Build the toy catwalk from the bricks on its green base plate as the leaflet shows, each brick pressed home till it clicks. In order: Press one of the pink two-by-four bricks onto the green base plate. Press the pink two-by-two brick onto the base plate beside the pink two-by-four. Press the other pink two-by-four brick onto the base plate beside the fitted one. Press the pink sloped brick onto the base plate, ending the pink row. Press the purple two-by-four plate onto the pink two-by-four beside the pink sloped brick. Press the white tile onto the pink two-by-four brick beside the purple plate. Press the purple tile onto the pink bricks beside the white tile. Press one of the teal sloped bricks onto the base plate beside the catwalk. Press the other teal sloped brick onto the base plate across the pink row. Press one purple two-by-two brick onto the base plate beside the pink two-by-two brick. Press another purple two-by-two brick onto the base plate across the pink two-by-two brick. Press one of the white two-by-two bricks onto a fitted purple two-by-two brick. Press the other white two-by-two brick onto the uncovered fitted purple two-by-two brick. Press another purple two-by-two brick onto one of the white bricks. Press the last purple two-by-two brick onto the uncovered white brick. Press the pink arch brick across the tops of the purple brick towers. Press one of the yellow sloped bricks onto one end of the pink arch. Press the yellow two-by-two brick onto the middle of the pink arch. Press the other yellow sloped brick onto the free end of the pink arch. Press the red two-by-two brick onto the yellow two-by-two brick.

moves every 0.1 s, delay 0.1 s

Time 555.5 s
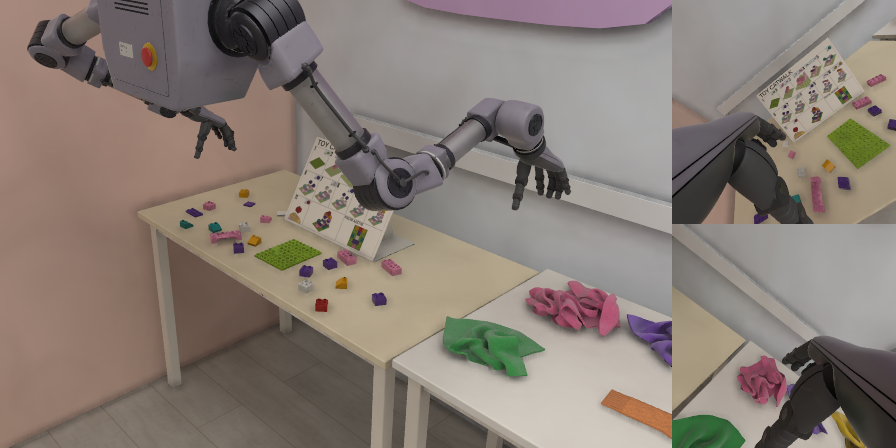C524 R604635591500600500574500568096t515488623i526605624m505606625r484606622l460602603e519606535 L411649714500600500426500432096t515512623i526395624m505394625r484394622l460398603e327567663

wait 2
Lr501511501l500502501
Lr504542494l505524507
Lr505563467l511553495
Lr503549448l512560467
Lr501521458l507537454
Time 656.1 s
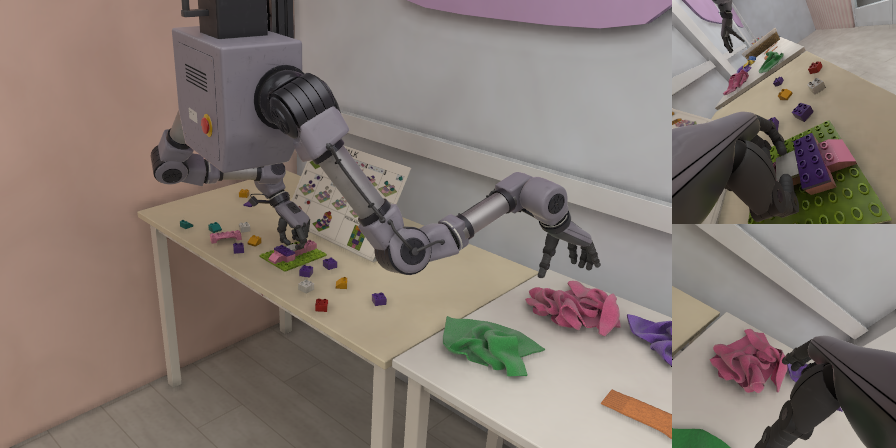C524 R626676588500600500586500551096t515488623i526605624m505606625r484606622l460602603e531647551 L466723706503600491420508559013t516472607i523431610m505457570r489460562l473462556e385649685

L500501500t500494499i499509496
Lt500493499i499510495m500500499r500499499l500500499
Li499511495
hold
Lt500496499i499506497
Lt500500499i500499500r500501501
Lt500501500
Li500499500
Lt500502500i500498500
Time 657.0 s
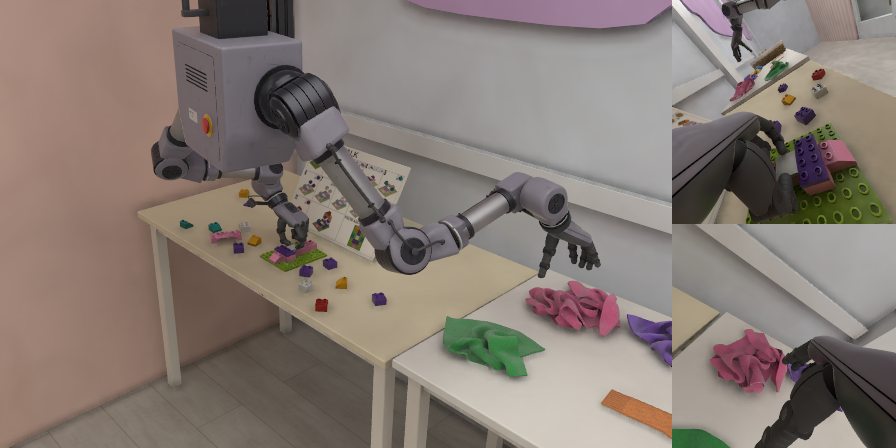C524 R626676588500600500586500551096t515488623i526605624m505606625r484606622l460602603e531647551 L467723706507599486420514559013t516472606i523431610m505457568r489460562l473462555e384647688

Lt500502500i500497500
Lt500506500i501493500m500500501
Lt500507501m500500503r500500502l500501502
Lt500506502i501495500m500500504r500500503l500501503
Lt500504502m500500504r500500503l500500503
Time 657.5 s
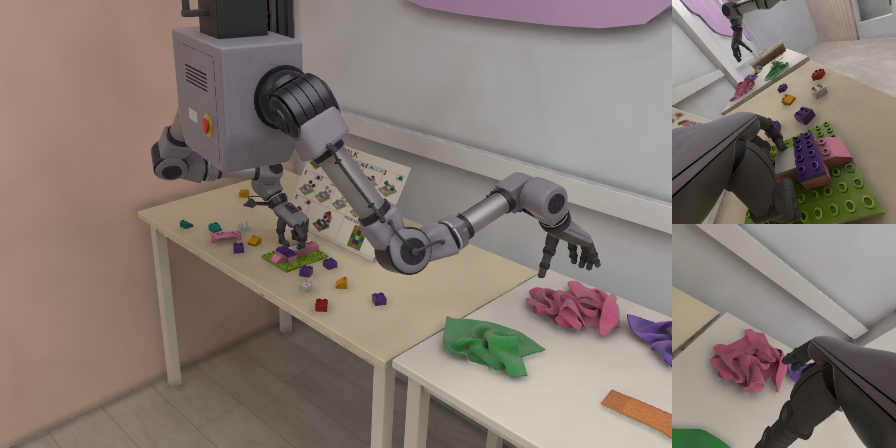C524 R626676588500600500586500551096t515488623i526605624m505606625r484606622l460602603e531647551 L467723706508599486420514559023t516479607i524424610m505457570r489460563l473462556e384647688

Lt500502501i500499499r500500502l500500502
Li500500499m500500502l500500502
Lr500500501
Li500501500
Li500502500
L500499500503500503500t500496500i500499500
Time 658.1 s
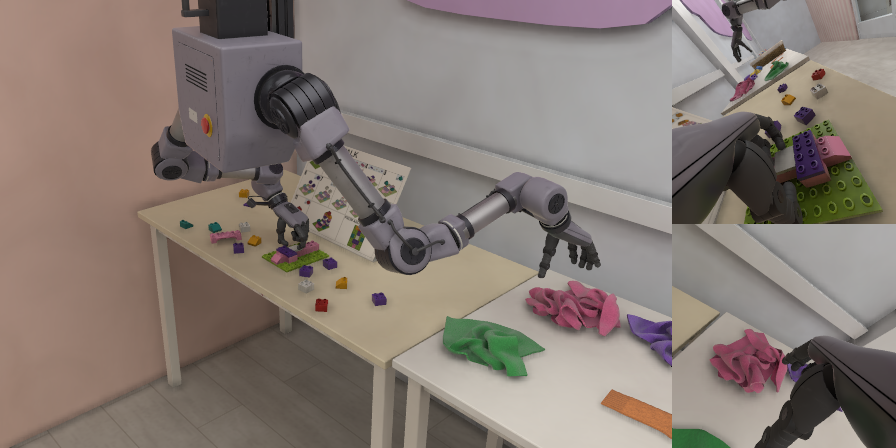C524 R626676588500600500586500551096t515488623i526605624m505606625r484606622l460602603e531647551 L467723706508599486420514559027t515481608i524423609m505457574r489460566l473462560e384647688

L501497499509500508500t500493500i500499500
L502496498513500512500t500490500
L503496498515500514500t500491500
L503496500513500511500
Lt500497500
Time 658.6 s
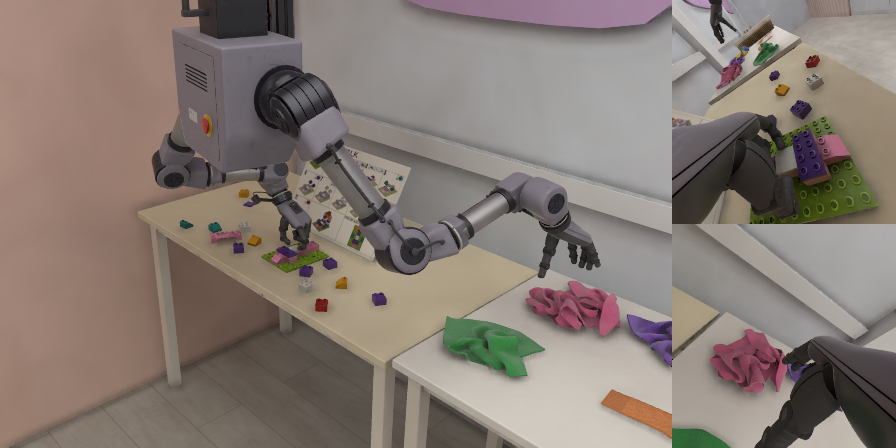C524 R626676588500600500586500551096t515488623i526605624m505606625r484606622l460602603e531647551 L467722706493600502420494560017t515472609i524423609m505457574r489460566l473462560e387652680

L500499501502500502500t500498500
L499500501t500499500
L500501500t500504499i499506499m500500499r500500499l500500499
Lt501497496i499514496m500500497r500500497l500500497
L500501500t502488493i499520492
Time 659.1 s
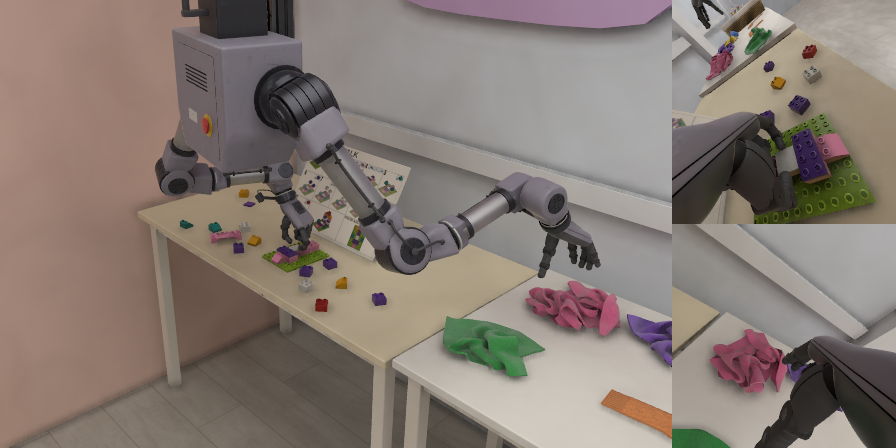C524 R626676588500600500586500551096t515488623i526605624m505606625r484606622l460602603e531647551 L467722706488599508420486559014t516469608i524424609m505457574r489460566l473462559e390654676

L500500500t502484493i499519492m500500497r500500497l500500497
Lt501487495i499513495m500500497r500500497l500500498
Lt501492498i500507500m500500497l500500498
Lt498515507i500493508m500500504r500500504l500500504
Lt498512506i500495507
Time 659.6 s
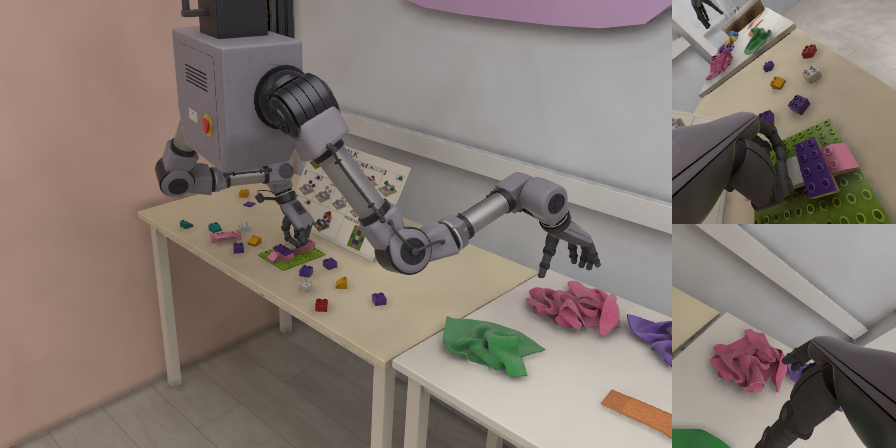C524 R626676588500600500586500551096t515488623i526605624m505606625r484606622l460602603e531647551 L467722706488599508420486559000t517456603i522445603m505457569r489460561l473462555e390654676

Lt498509504
Li500499501
hold
L500501500497500497500
L500502501492500492500
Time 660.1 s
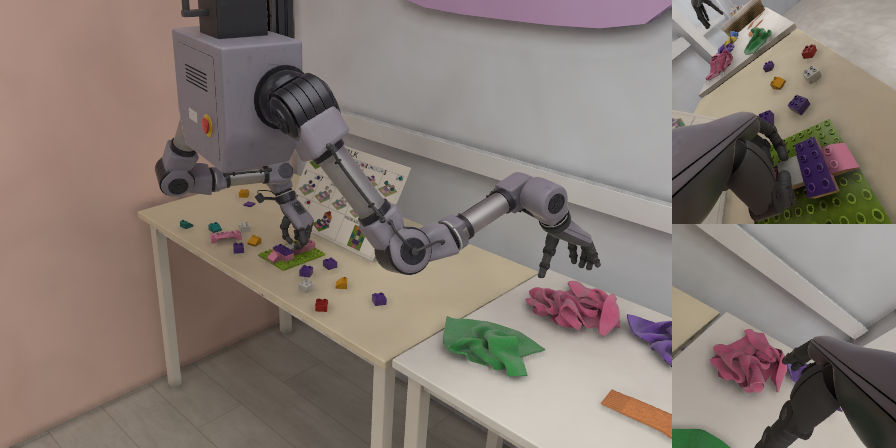C524 R626676588500600500586500551096t515488623i526605624m505606625r484606622l460602603e531647551 L467722706488599507420486559004t515467608i522440610m505457574r489460566l473462560e390654676

L499502502488500489500
L498503502487500488500
L499503501488499489500
L499503500490499491500t500501501
L500503499493500494500i500501499
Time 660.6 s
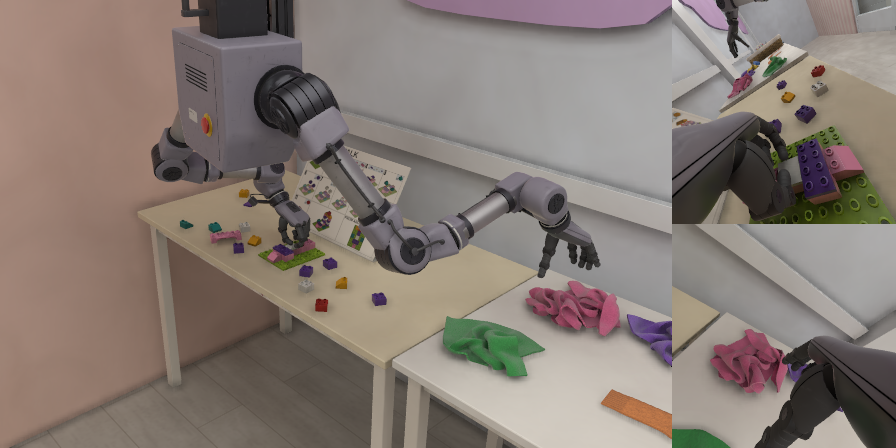C524 R626676588500600500586500551096t515488623i526605624m505606625r484606622l460602603e531647551 L467722706506599488420512559003t515466607i522439610m505457574r489460566l473462560e385648686

hold
Lt500502503
hold
L500504498
L501504497t499508503i500496500
Lt499513504i501493500
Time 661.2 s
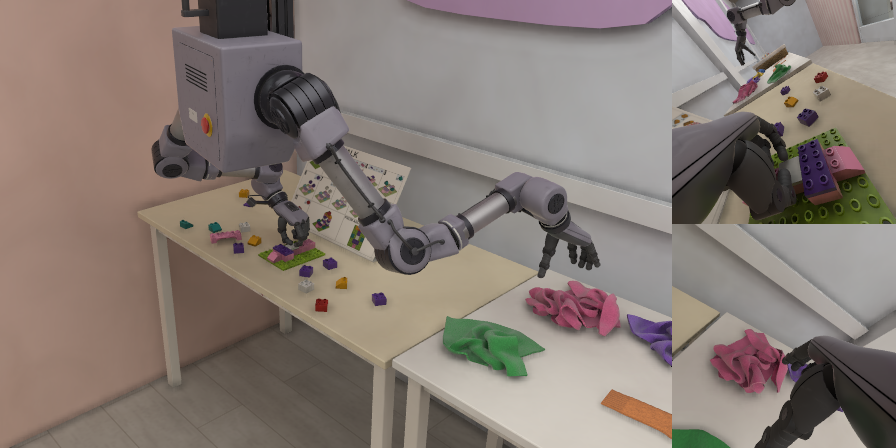C524 R626676589500600500586500551096t515488623i526605624m505606625r484606622l460602603e531647551 L467722707510598484421517558003t516466607i522440609m505457574r489460566l473462560e384647689

L502503495t499514504
L501503496t499513504
L500504496t499511503
L500505497t499510503
L499505497
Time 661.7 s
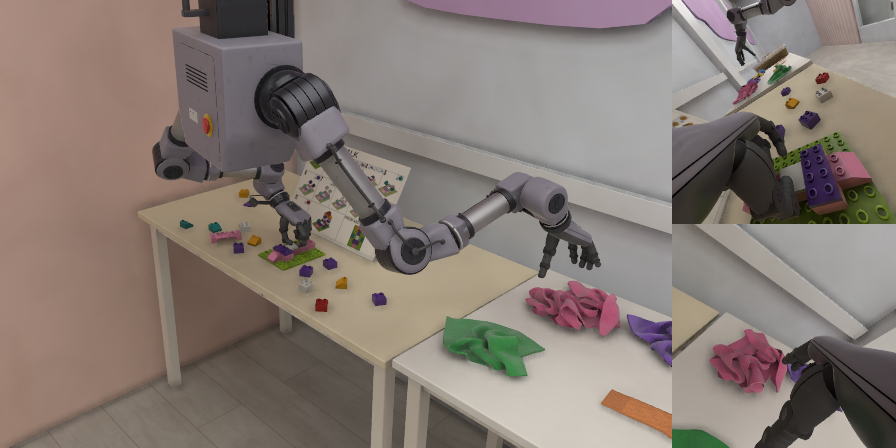C524 R626676588500600500586500551096t515488623i526605624m505606625r484606622l460602603e531647551 L469722705510598484421517558015t515475607i523433609m505457574r489460566l473462560e385648688

hold
hold
Lt500506503
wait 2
L499501499t500505503
L500498499
L503498497t500504502
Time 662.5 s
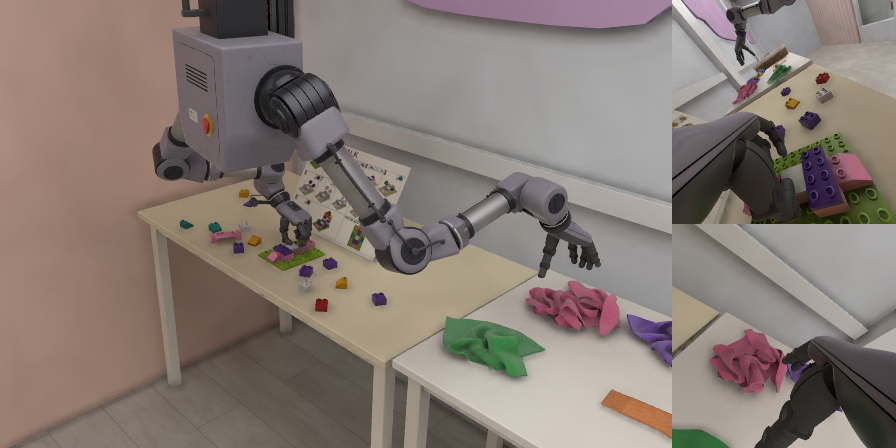C524 R626676588500600500586500551096t515488623i526605624m505606625r484606622l460602603e531648551 L469721705509598484421517558018t515478609i523433609m505457574r489460566l473462560e385648688

L506500495t500501500
L506502495t500499499
L503504497t500497498
L499505499t500497499
L498506499t500498499
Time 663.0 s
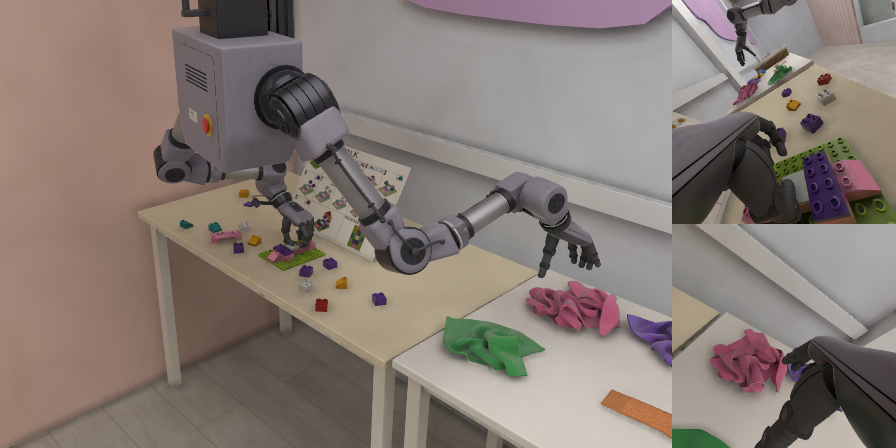C524 R626676588500600500586500551096t515488623i526605624m505606625r484606622l460602603e531647551 L471722703510598484421517558018t516478608i523433609m505457574r489460566l473462560e386649686

L499506498t500499500
L499507497
L499508496
L499509496
hold
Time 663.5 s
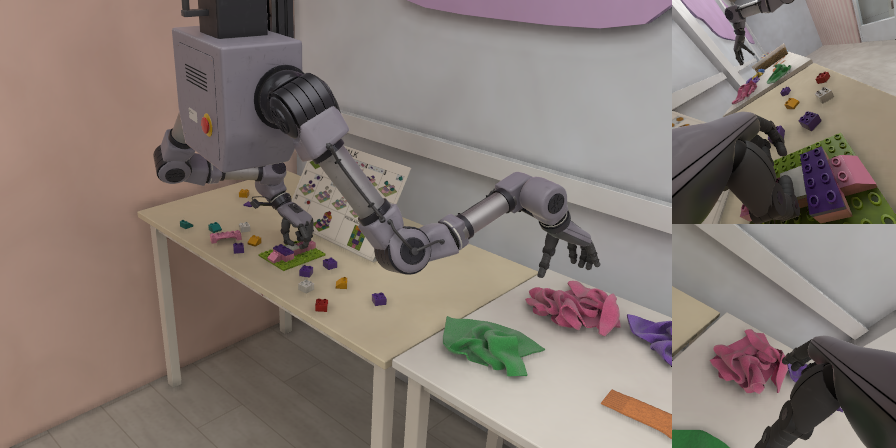C524 R626676589500600500586500551096t515488623i526605624m505606625r484606622l460602603e531647551 L470722704509598485421517559015t516475605i523433609m505457574r489460566l473462560e386649686

hold
L500504498
L500500500t499501503
L500496500
L500492500
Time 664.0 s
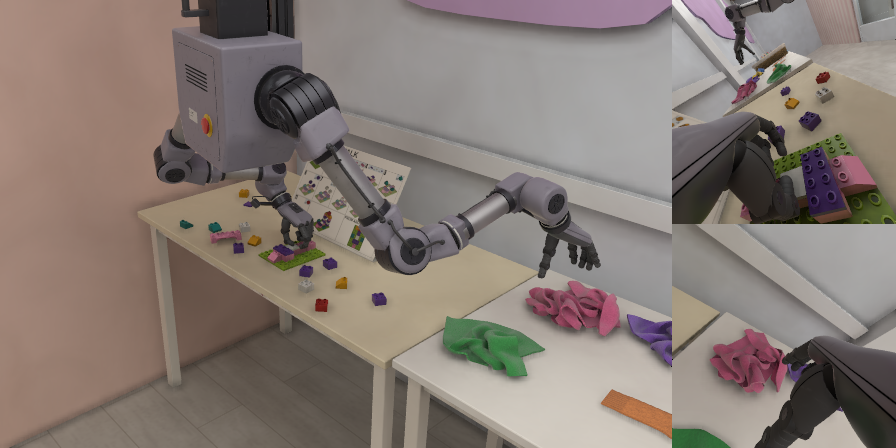C524 R626676588500600500586500551096t515488623i526605624m505606625r484606622l460602603e531648551 L470722704509598484421517558015t516475607i523433609m505457574r489460566l473462560e386649686

L500485501
L500480501
L500479500
L500482499
L500489500
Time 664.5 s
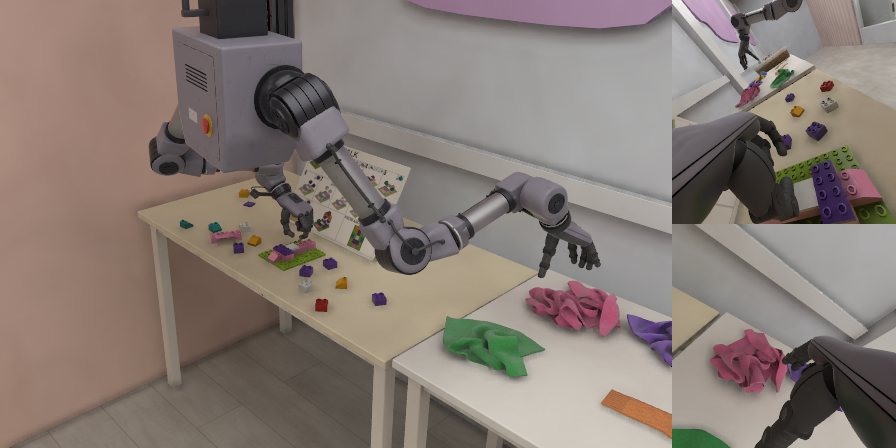C524 R626676588500600500586500551096t515488623i526605624m505606625r484606622l460602603e531647551 L470713704510598484421517558015t515475608i523433609m505457574r489460566l473462560e382645690

hold
hold
hold
B499503502
B499512506
B498526512
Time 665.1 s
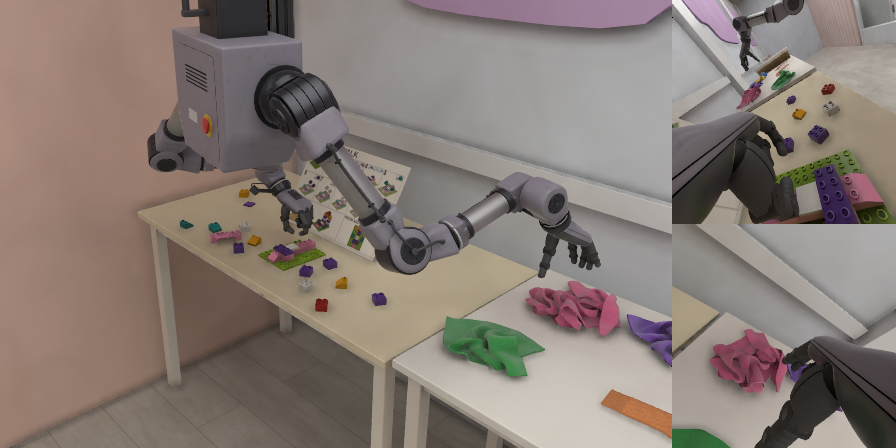C524 R626676588500600500586500551096t515488623i526605624m505606625r484606622l460602603e531647551 L470712704510598484421518558015t515475608i523433609m505457574r489460566l473462560e380643692

B496539518
B494550524
B493559529
L498500501 B493563531
B493565531
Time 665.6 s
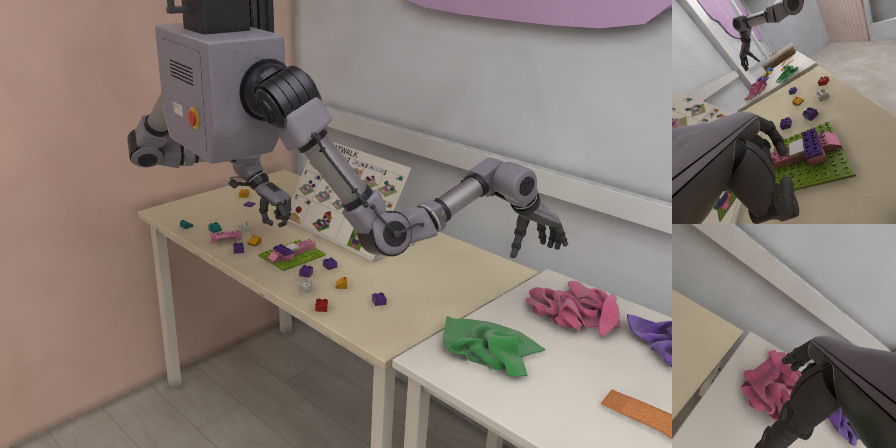C524 R613676618500600500582500557096t515488623i526605624m505606625r484606622l460602603e521647574 L450712722511598484417518552015t515475608i523433609m505457574r489460566l473462560e361643704

B492564531
B493560529
B494552525
Lt500499500 B496542520
B497529514
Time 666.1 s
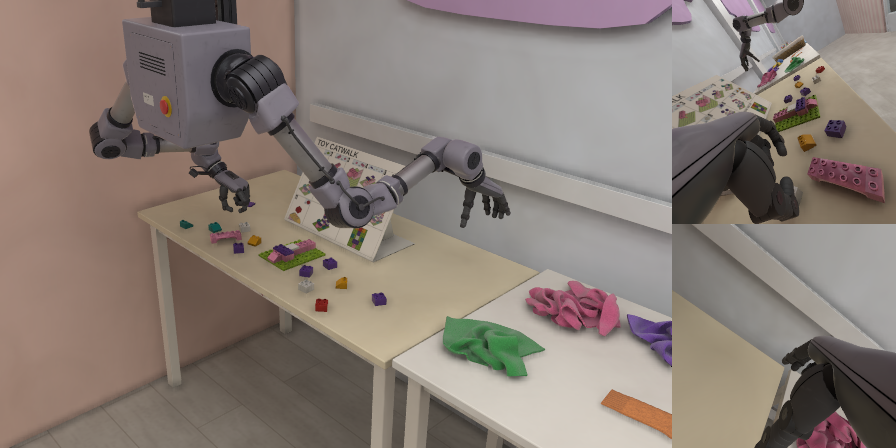C524 R590676662500600500576500566096t515488623i526605624m505606625r484606622l460602603e504648608 L417712748513598486412518543015t515475608i523433609m505457574r489460566l473462560e331643720

B498516508
hold
hold
hold
hold
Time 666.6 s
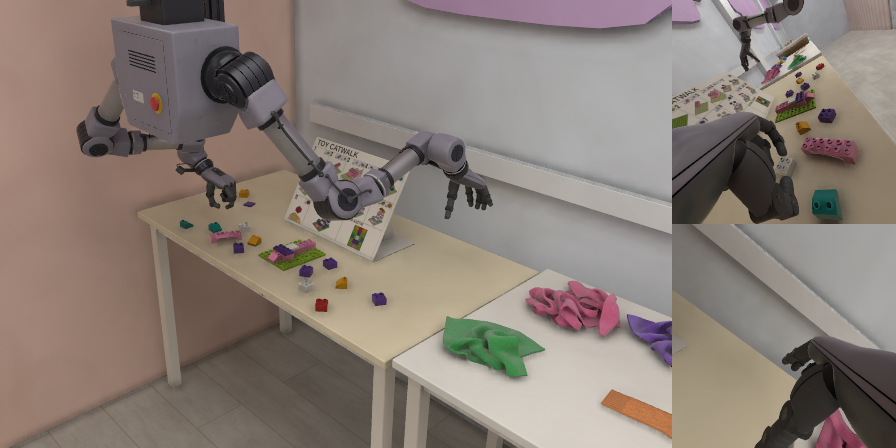C524 R584676672500600500574500568096t515488623i526605624m505606625r484606622l460602603e499647616 L408712753513598486410518541015t515474608i523433609m505457574r489460566l473462560e323643723

hold
hold
hold
L504502514501499501500t500502500i500498500
L507504529502498502500t500506501i500494501
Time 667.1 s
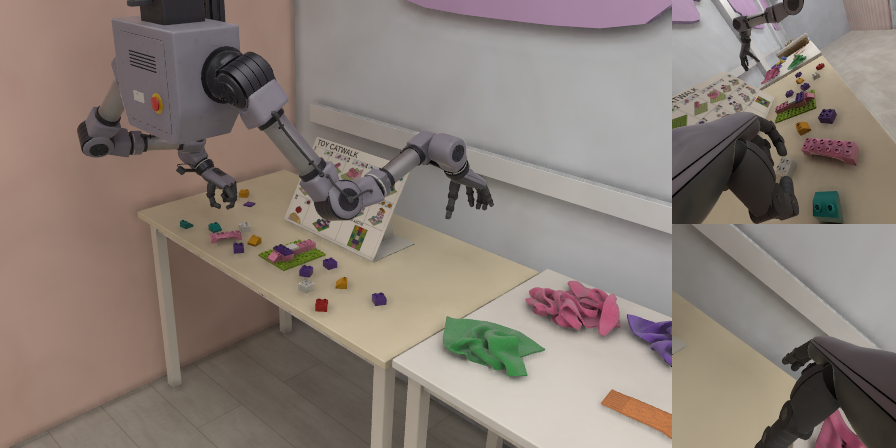C524 R584676672500600500574500568096t515488623i526605624m505606625r484606622l460602603e499647616 L408712753513598486410518541015t515474608i523433609m505457574r489460566l473462560e323643723

L512505543503497503500t500507500i500493500
L513507549504496504500t500505500
L514509554504495504500i500498500
L514509553504495504500
L514510553505496505500
